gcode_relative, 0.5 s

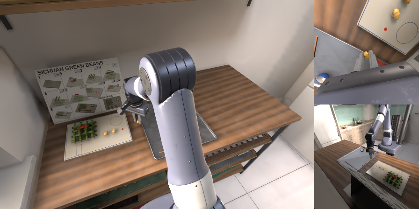R 526 71 73, -1 -1 -100, 66 75 -1, 16. Base. Camera 20 129 674, 68 -22 -70, -30 -95 0

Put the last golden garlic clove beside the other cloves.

G91 G1 X11.9 Y82.8 Z-15.5 A-0.1 B0.0 C11.8 S10.6
